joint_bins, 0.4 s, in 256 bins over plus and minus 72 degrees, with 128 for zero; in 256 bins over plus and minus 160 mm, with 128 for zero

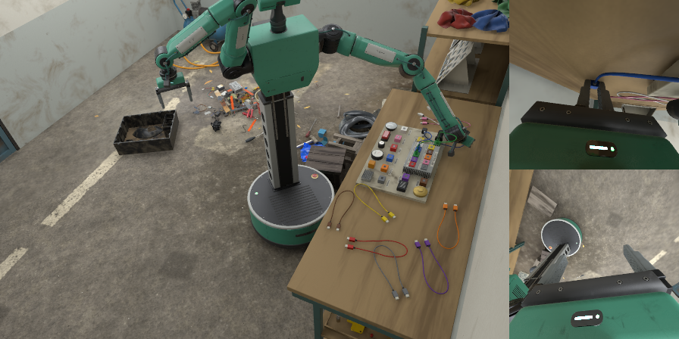R joints 153 -10 103 124 32 64 89, 262 -538 509, 0 0 -100, 0 -100 0, 110. L joints 66 52 -117 43 66 -65 -55, 516 793 16, -26 67 -70, -93 -37 0, 15. Torso joints 775. Base. Camera 1817 -521 1471, -72 12 -68, 28 95 -12

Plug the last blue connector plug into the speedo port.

128 128 128 128 128 128 128 255 137 134 123 137 133 126 128 18 127 128 128 128
